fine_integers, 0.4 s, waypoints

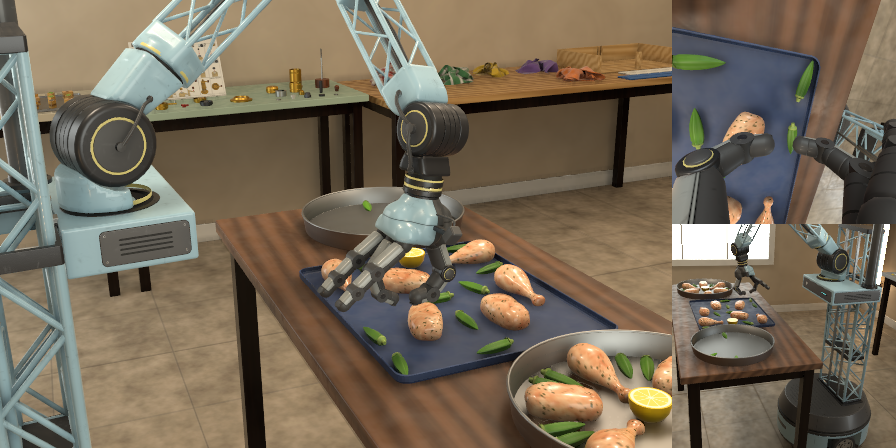R 457 -283 79, -19 -1 -98, -98 -5 19, 21, tips 0 -24 158, 30 124 157, 0 21 160, -30 124 157. Base. Camera -92 -1344 604, 36 88 -31, 92 -39 -3
45695,-28270,7882,21757,-20613,-2025,2118,0,-2363,15794,3034,12441,15705,0,2086,16028,-3034,12439,15698,0,0,0

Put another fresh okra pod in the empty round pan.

42131,-34683,6094,18452,-23870,-2396,2098,0,-2423,15793,3034,12448,15697,0,2074,16035,-3034,12425,15715,-13,0,1
